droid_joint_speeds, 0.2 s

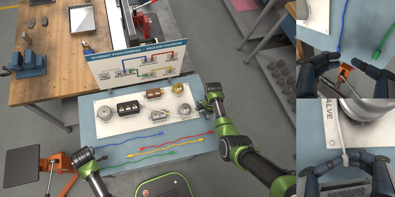R joints 18 22 54 -7 -106 -20, 521 -363 3, 16 6 -99, 99 0 16, 10, tips 0 -14 129, 12 13 132, -12 13 131. L joints 16 -6 99 -8 -106 -15, 447 332 65, 44 8 -90, -90 0 -44, 23, tips 0 20 129, 12 -19 131, -12 -19 131. Torso joints 808. Base. Camera 255 85 1075, 39 -13 -91, -31 -95 0

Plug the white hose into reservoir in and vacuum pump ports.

[0.00, 0.00, 0.00, 0.00, 0.00, 0.00, 1.00, 0.000, 0.052, -0.037, 0.000, -0.028, -0.028, 0.000, -0.037, -0.023, 0.00, 0.00, 0.00, 0.00, 0.00, 0.00, 0.82, 0.000, 0.000, 0.000, 0.000, 0.000, 0.000, 0.000, 0.000, 0.000, 0.000, 0.000, 0.000, 0.00]
